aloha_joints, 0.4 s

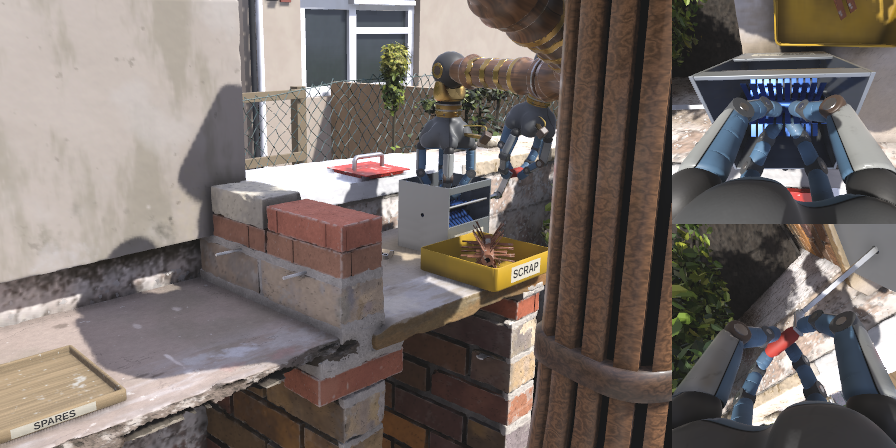R joints 81 59 -91 113 55 -84 15, 641 -433 152, 29 6 -95, 93 23 30, 16, tips 0 -20 178, 39 -1 178, 0 16 179, -37 0 178. L joints -82 66 87 86 -65 -89 -36, 609 -180 129, 4 0 -100, -84 54 -3, 20, tips 0 23 178, 19 2 178, 0 -16 178, -16 1 178. Torso joints 394. Base. Camera -693 857 488, 84 -48 -25, -50 -87 -1
[-1.426, 1.154, 1.510, 1.496, -1.143, -1.556, -0.625, 0.10, 0.000, 0.023, 0.178, 0.019, 0.002, 0.178, 0.000, -0.016, 0.178, -0.016, 0.001, 0.178, 1.419, 1.035, -1.595, 1.974, 0.962, -1.463, 0.268, 0.08, 0.000, -0.020, 0.178, 0.039, -0.001, 0.178, 0.000, 0.016, 0.179, -0.037, 0.000, 0.178, 0.394, 0.000, 0.000, 0.000]

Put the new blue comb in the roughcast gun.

[-1.426, 1.159, 1.503, 1.501, -1.147, -1.564, -0.627, 0.14, 0.000, 0.026, 0.178, 0.024, 0.000, 0.177, 0.000, -0.022, 0.177, -0.020, 0.000, 0.177, 1.420, 1.035, -1.594, 1.974, 0.965, -1.463, 0.267, 0.01, 0.001, -0.005, 0.169, 0.014, 0.000, 0.166, 0.001, -0.012, 0.160, -0.015, 0.001, 0.169, 0.394, 0.000, 0.000, 0.000]
